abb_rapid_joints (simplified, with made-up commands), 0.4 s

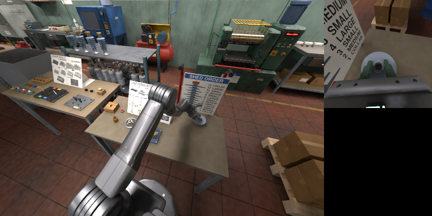R joints 94 73 62 -70 38 -69, -145 -740 64, -61 -36 -71, -51 86 0, 35. Torso joints 459. Base. Head -62 45. Camera -134 -77 763, 33 -63 -71, -89 -46 0
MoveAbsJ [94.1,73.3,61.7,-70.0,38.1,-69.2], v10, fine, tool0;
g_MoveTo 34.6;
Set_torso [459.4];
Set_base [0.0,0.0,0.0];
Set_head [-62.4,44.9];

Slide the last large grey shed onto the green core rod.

MoveAbsJ [89.4,60.7,74.1,-67.3,41.9,-68.0], v300, fine, tool0;
g_MoveTo 24.9;
